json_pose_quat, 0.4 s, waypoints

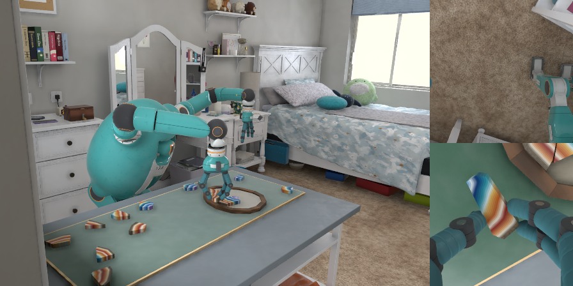R 554 -376 83, 1 1 -100, 83 55 1, 22, tips 0 -21 146, 12 13 146, -12 21 146. L 430 408 108, 0 0 -100, 0 -100 0, 126, tips 0 75 145, 12 -74 147, -12 -74 147. Base. Camera 976 -1484 575, -35 90 -25, 93 37 2
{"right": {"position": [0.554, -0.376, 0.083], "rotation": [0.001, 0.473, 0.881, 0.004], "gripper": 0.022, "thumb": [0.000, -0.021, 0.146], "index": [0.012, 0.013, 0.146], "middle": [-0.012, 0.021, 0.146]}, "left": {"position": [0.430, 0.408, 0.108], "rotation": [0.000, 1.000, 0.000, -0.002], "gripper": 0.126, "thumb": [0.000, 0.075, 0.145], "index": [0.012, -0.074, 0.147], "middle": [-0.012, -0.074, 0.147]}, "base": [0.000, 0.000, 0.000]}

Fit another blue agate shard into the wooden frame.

{"right": {"position": [0.552, -0.377, 0.084], "rotation": [0.002, 0.474, 0.881, 0.006], "gripper": 0.007, "thumb": [0.000, -0.015, 0.144], "index": [0.012, 0.008, 0.144], "middle": [-0.012, 0.018, 0.145]}, "left": {"position": [0.427, 0.406, 0.109], "rotation": [0.000, 1.000, 0.000, 0.000]}, "base": [-0.051, -0.042, 0.119]}
